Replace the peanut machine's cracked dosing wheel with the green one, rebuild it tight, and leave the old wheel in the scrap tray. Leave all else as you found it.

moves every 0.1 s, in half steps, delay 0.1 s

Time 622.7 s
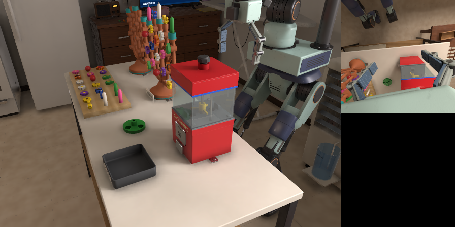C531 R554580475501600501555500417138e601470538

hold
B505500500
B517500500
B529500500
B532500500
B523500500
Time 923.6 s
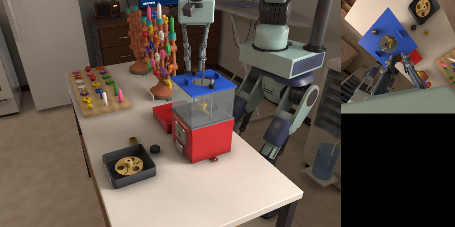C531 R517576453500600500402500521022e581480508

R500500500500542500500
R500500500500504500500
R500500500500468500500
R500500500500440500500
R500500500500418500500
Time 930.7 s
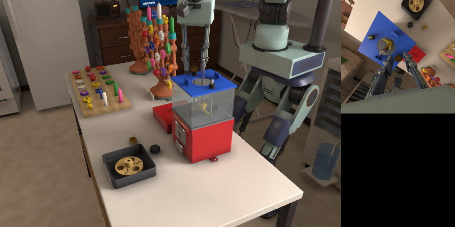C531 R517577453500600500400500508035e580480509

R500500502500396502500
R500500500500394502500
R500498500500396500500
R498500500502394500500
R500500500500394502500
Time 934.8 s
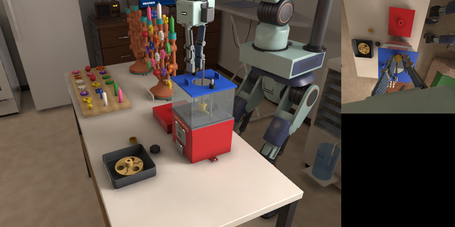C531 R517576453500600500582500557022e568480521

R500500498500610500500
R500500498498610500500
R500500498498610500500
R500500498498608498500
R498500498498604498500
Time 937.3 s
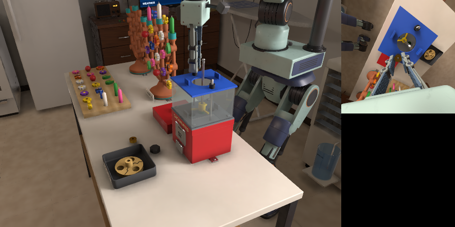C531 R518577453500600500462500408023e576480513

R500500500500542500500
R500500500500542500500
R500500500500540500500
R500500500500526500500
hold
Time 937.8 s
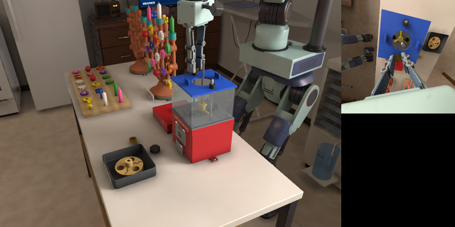C531 R518577453500600500435501424023e577480512

hold
R500500500500504500513
R500498500
hold
R500498500
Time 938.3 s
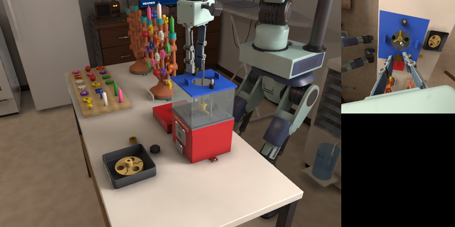C531 R518576453500600500433501425036e577480512

R500492500
R500482500
R500476500
R498476500500498500500
R488482499500490500500
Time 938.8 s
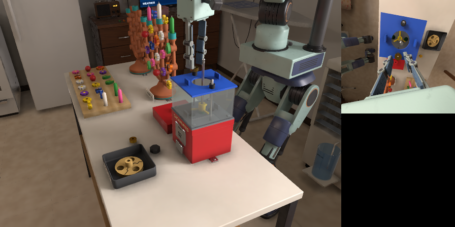C531 R517572453500600500434500425036e578479513

R476490499500478500500
R457502497500462500500
R443508493500448500500
R429518492500436500500
R420528491500428502500
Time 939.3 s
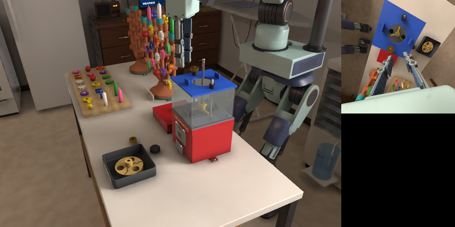C531 R505572452501600500469500405036e568485509

R418542491500424502500
R418556489500422502500
R420570491500428502500
R427578492498432502500
R431590492498436502500
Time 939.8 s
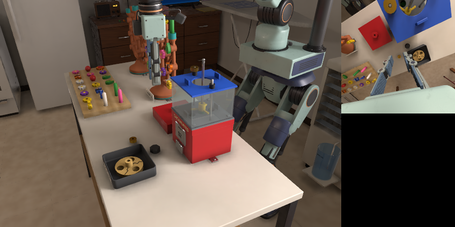C531 R483589450500600501537500407036e550501504

R439594493498442502500
R449596494500452502500
R455596493500458502500
R461596494500466502500
R469592496498472502500
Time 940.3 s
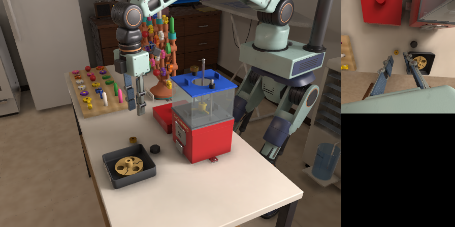C531 R469615448501600501573500432036e536523500

R477582497498480502500
R486568498498488500500
R492552497500494500500
R498536498500498502500
R502518500
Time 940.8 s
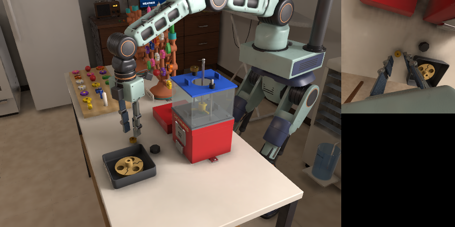C531 R466632448500600500580500441036e532536499

hold
hold
hold
hold
R498506500
R498514500
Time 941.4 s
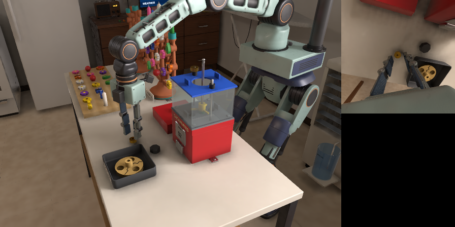C531 R466633448500600500580500441036e532536499

R498522502500502500500
R498524502
R500520502
R500512500
R500508500
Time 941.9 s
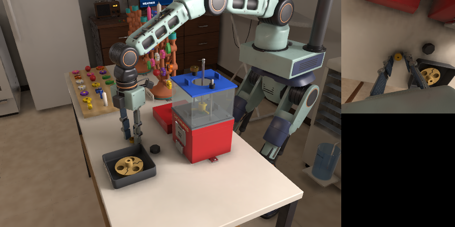C531 R465638448500600500580500440036e532539498

hold
R500502500
R500500500500500498476
hold
hold
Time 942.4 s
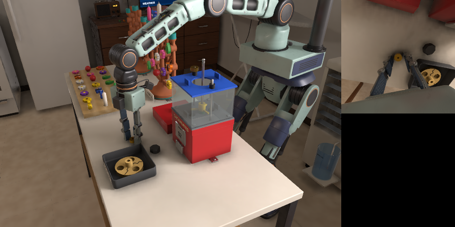C531 R465639448501600500580500440031e531540498

hold
hold
hold
hold
hold
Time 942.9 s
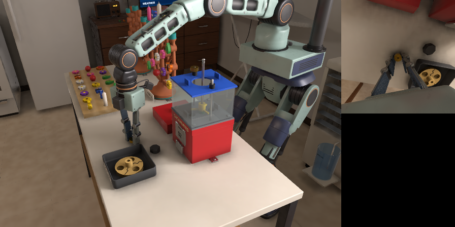C531 R465639448501600500580500440023e531540498

R500490500
R500480500
R500464500
R502450500
R506432499500496500500
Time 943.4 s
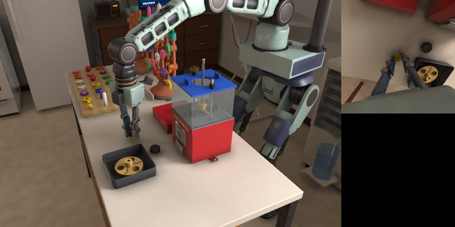C531 R465631448500600500580500440022e532535499

R512422499500490500500
R522414495500484500500
R529410493500478500500
R537406490502472500500
R543404489502466500500
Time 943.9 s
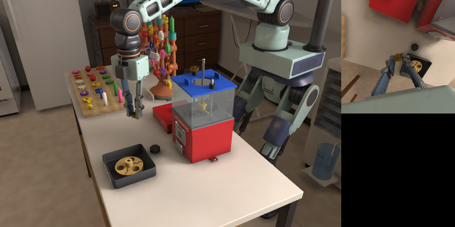C531 R472608446500600500589500455022e538518502

R551406486502460500500
R558408483500454498500
R568414482500448498500
R574422479502442500500
R580428477502436500500
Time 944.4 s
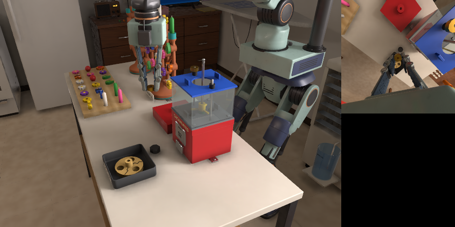C531 R488583442500600500600500499022e549501505

R584434474500432500500
R582446476500434500500
R584454476502434498500
R584468476502434498500
R586478476500432500500
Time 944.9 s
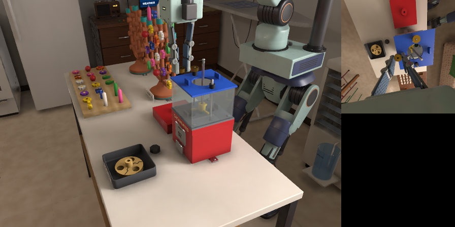C531 R511569435500600500580500560022e559491508

R576490477500438500500
R564500480500448500500
R549510484500462498500
R533512490500474500500
R516514496500486500500
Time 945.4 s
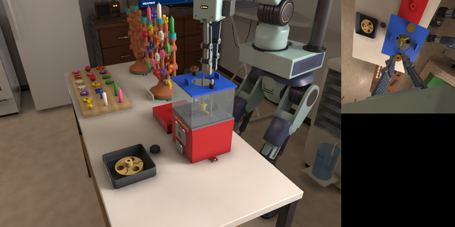C531 R527569430500600500547500588022e564487509

R504512500
R500508500
hold
hold
hold
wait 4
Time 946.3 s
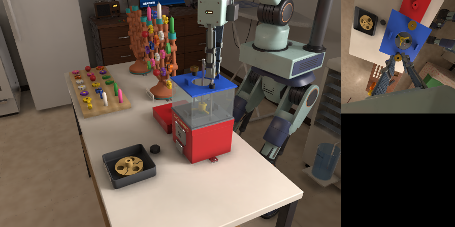C531 R528571430500600500545500589022e563487509

R500500498
R502502496
R502506498
R500510500
R500512500
R500512500
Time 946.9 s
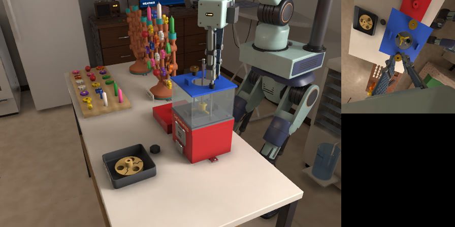C531 R528573429500600500545500589022e563488509

R500512500
R500512500
R500510500
R500508500
hold
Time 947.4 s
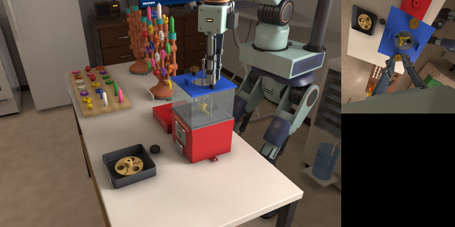C531 R528576429500600500545500589022e563488508

hold
R498504500500528500500
R498504498500558500500
R498504500500580498500
R498504500500594498500
R498504500500602500500
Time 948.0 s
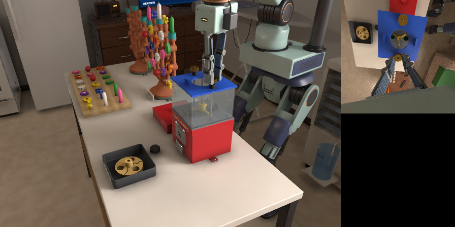C531 R528576429500600500580500559022e565488507

R500504500500606500500
R500504500500606498500
R500504500500606498500
R500504500500604498500
R500504500500604498500
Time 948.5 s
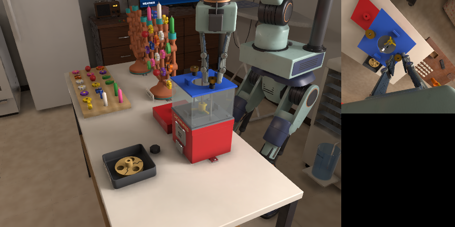C531 R528576429500600500594500467022e570487504

R502504500500606498500
R502504500500604498500
R502504500498604498500
R502504500498604498500
R502504498498602498500
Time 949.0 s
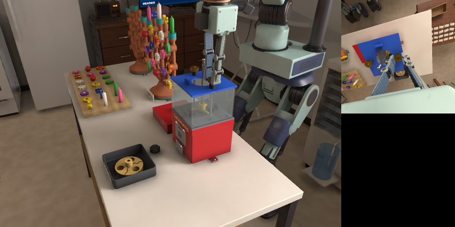C531 R528576429499600500524500403022e575487501

R504504498500602498500
R504504498498602498500
R504504498498602498500
R504504496498604498500
R504504496498604498500
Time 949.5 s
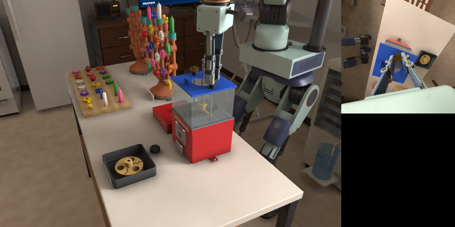C531 R528576430500600500434500425022e579487498

R502504496498602498500
R502504496498604498500
R502504496498594498500
R502504496500576498512
R502504496500540498500
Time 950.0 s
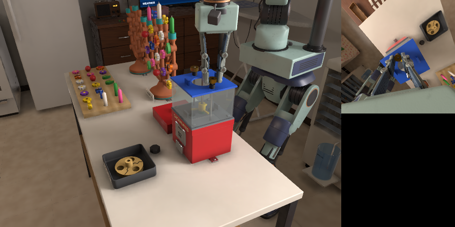C531 R528576430500600500400500507022e583488496

R502504496498504500500
R502504496498468500500
R502504496500440500500
R502502496500418500500
R500498498500402500500
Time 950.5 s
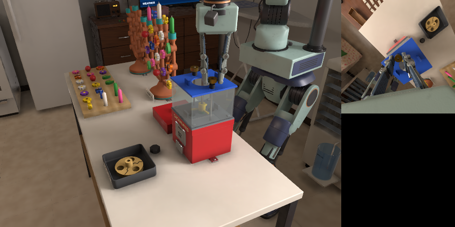C531 R528577429500600500401500487035e582488497

R498498500500394502500
R498500500500392502500
R500500502500394500500
R500500500500394500500
R500500500500394500500
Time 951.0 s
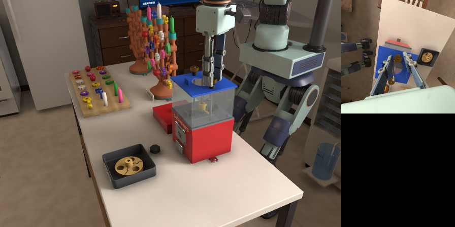C531 R528576429500600500457500410035e577487500

R500500500500394502500
R500498500500396502500
R500498500500396500500
R500500500500392500500
R500500500500396502500
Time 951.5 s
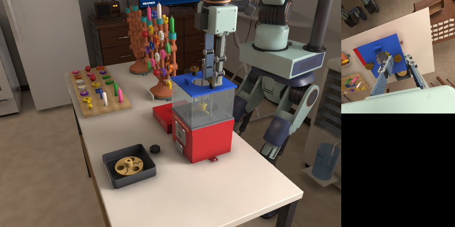C531 R528576429500600500553500415035e572487503

R502500500500392502500
R500500500500394500500
R498500502502396500500
R498500500502394502500
R500500500500394502500
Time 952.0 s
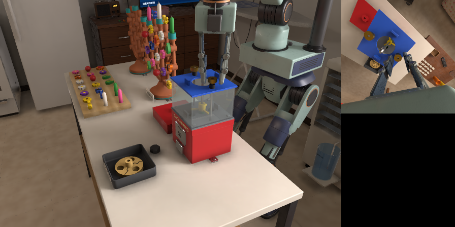C531 R528576429500600500600500500035e568487506

R502500500500394500500
R500500500500392500500
R500500500500394502500
R500500500500394502500
R500500500500394500500
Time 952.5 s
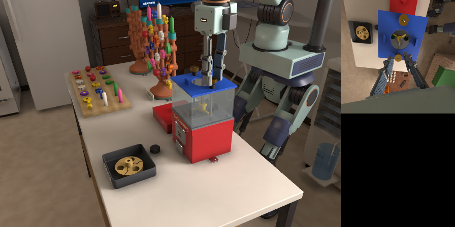C531 R528576429500600500553500585035e563488508

R498500500500394500500
R500500500500398502500
R500500500500404502500
R500500500500422500477
R500500500500446500500
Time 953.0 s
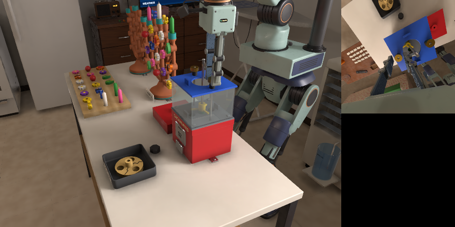C531 R528576429500600500462500593035e558490511

R500500500500472500500
hold
R500500500500498500500
hold
hold
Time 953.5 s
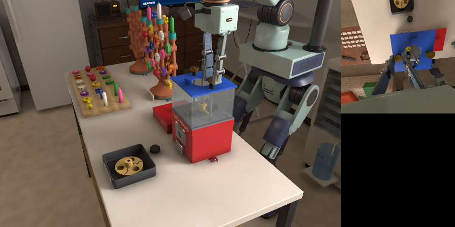C531 R528576429500600500445500583023e557491511

R500500500500528500500
R500500500500560500500
R500500500500586498500
R502500500500602498500
R502500498500606500500
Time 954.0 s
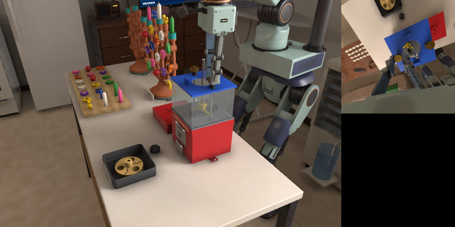C531 R528576429500600500492500600022e560489510

R502500498500608500500
R502500498498610498500
R502500498498610498500
R502500498500610498500
R502500498500608498500
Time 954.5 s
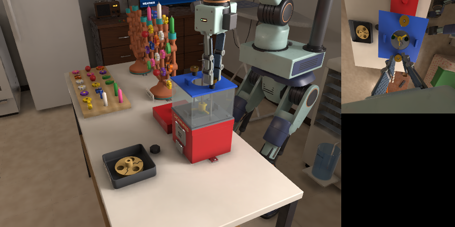C531 R528576429500600500581500559022e566488507

R502500498498608498500
R502500498498608498500
R500500496500608498500
R500500496500608498500
R500500496498610498500
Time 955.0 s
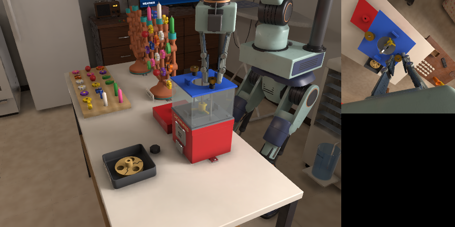C531 R528576430500600500592500462022e571487504

R500500496498610500500
R500500496498610498500
R500500498498604498500
R500500498498576500500
R500500498498552500500
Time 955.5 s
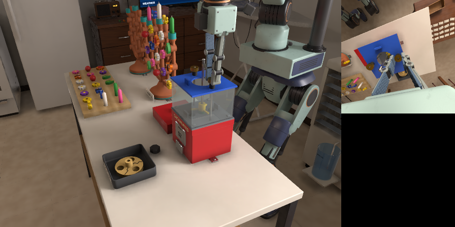C531 R528576429500600500519500402022e575487501

R500500498498538500500
R500500498498536500500
R500500498498536500500
R500500498498540500500
R500500498498566498500
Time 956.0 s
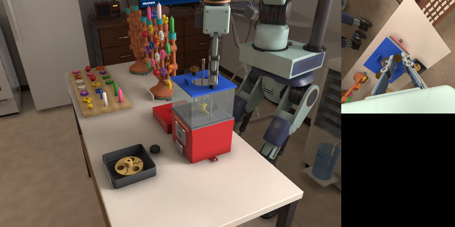C531 R528576429500600500481500402022e577487500

R500500498498592498500
R500500498498606500500
R500500498500608500500
R500500498500608498500
R500500498498606500500
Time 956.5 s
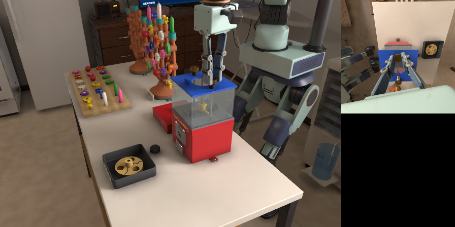C531 R528576429500600500411500454022e581487497

R502500498500596500500
R502500498500578500512
R502500498498542500500
R502500500500504500500
R498500502500468500500
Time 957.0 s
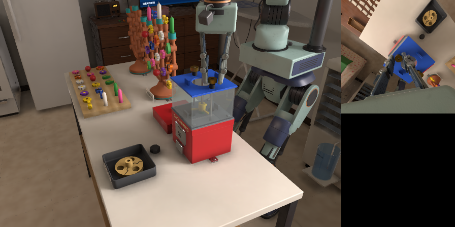C531 R528576429500600500402500519035e584488495

R498500500500440500500
R498500502500418500500
R500500500500402502500
R500500500500396502500
R500500500500396502500
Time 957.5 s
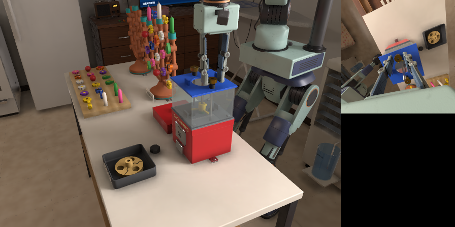C531 R528576429500600500413500451035e580487498

R500500500500394500500
R500500502502394500500
R500500502500394502500
R500500500500392502500
R500500500500394502500
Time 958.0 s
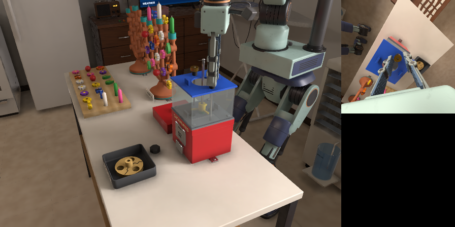C531 R528576429500600500496500400035e576486501

R500502500500396500500
R500500500500394500500
R500500500500394502500
R500500500502394502500
R500500500502394502500
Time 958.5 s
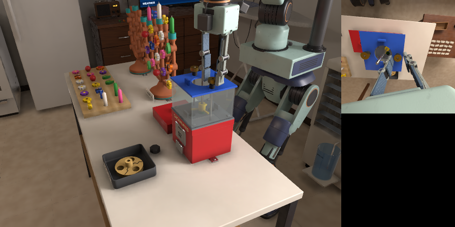C531 R528576429500600500582500442035e571487504

R498500500500392500500
R500500500500396500500
R500500500500394500500
R500500500500394502500
R498500500500396502500
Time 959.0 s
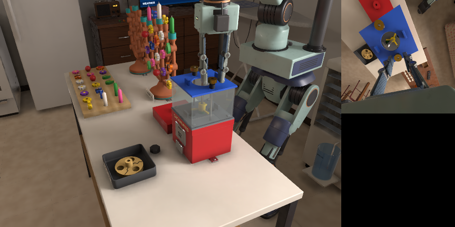C531 R528576429500600500592500539035e566488507

R500500500500394502500
R500500500500394500500
R500500500500396500500
R500502500500396502500
R500502500500396502500
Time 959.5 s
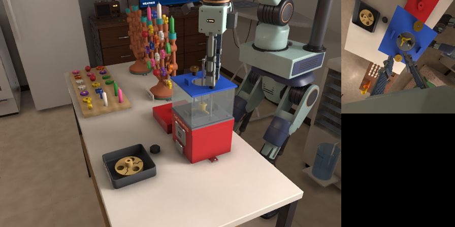C531 R528576429500600500517500598035e561489509

R500500500500404502500
R500500500500422500477
R502500500502446500500
R500500500500472500500e488506503
R500500500500488500500
